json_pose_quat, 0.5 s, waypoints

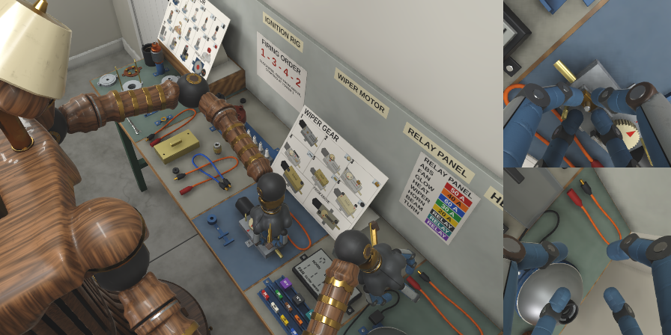R 667 -583 219, 50 -29 -82, -4 -95 31, 70, tips 0 -44 178, 45 0 179, 0 45 179, -45 0 179. L 531 -204 62, 1 -1 -100, -100 -9 0, 21, tips 0 20 179, 20 0 178, 0 -20 178, -20 0 178. Base. Camera 76 -760 1338, 35 51 -78, 81 -58 -1
{"right": {"position": [0.667, -0.583, 0.219], "rotation": [0.157, 0.953, 0.023, 0.257], "gripper": 0.070, "thumb": [0.000, -0.044, 0.178], "index": [0.045, 0.000, 0.179], "middle": [0.000, 0.045, 0.179], "ring": [-0.045, 0.000, 0.179]}, "left": {"position": [0.531, -0.204, 0.062], "rotation": [0.004, 0.737, -0.676, 0.007], "gripper": 0.021, "thumb": [0.000, 0.020, 0.179], "index": [0.020, 0.000, 0.178], "middle": [0.000, -0.020, 0.178], "ring": [-0.020, 0.000, 0.178]}, "base": [0.000, 0.000, 0.000]}

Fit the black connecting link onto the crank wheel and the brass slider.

{"right": {"position": [0.697, -0.568, 0.193], "rotation": [0.150, 0.960, 0.110, 0.207], "gripper": 0.046, "thumb": [0.000, -0.032, 0.178], "index": [0.032, 0.000, 0.179], "middle": [0.000, 0.032, 0.179], "ring": [-0.032, 0.000, 0.179]}, "left": {"position": [0.531, -0.198, 0.095], "rotation": [0.003, 0.737, -0.676, 0.011], "thumb": [0.000, 0.021, 0.179], "index": [0.020, 0.000, 0.179], "middle": [0.000, -0.021, 0.179], "ring": [-0.021, 0.000, 0.178]}}
